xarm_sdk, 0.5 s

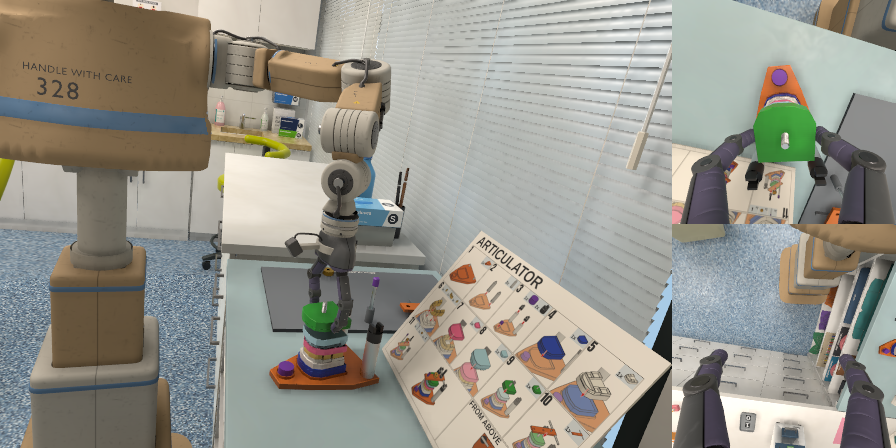R 286 -197 424, 0 0 -100, 0 100 0, 126, tips 0 -74 146, 0 74 147. L 428 383 118, 0 0 -100, -99 -16 0, 62, tips 0 41 146, 0 -38 147. Base. Camera 1106 102 509, -88 36 -30, 33 93 15
right.set_servo_cartesian([285.8, -196.7, 424.0, -180.0, -0.1, 179.9])
right.set_gripper_position(850)
right.move_thumb(0.0, -74.4, 146.1)
right.move_index(0.0, 73.6, 146.7)
left.set_servo_cartesian([428.1, 383.1, 117.8, -179.9, 0.2, -80.6])
left.set_gripper_position(419)
left.move_thumb(0.0, 41.0, 145.9)
left.move_index(0.0, -37.8, 146.6)
base.move(0.0, 0.0, 0.0)

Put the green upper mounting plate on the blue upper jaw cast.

right.set_servo_cartesian([285.3, -196.9, 424.1, -180.0, -0.2, 179.9])
left.set_servo_cartesian([430.5, 385.3, 111.8, -179.8, 0.5, -78.5])
left.set_gripper_position(315)
left.move_thumb(0.0, 25.9, 143.8)
left.move_index(0.0, -16.7, 142.5)
